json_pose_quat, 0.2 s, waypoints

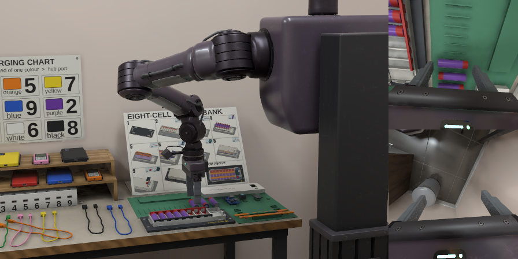R 559 -332 174, 0 0 -100, 90 44 0, 110. L 464 220 36, 0 0 -100, 100 -1 0, 78. Base. Camera -1245 680 576, 95 -26 -18, -26 -96 -1
{"right": {"position": [0.559, -0.332, 0.174], "rotation": [0.000, -0.531, -0.847, -0.002], "gripper": 0.110}, "left": {"position": [0.464, 0.220, 0.036], "rotation": [0.000, -0.710, -0.704, 0.001], "gripper": 0.078}, "base": [0.000, 0.000, 0.000]}

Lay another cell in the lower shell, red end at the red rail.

{"left": {"position": [0.464, 0.220, 0.030]}}
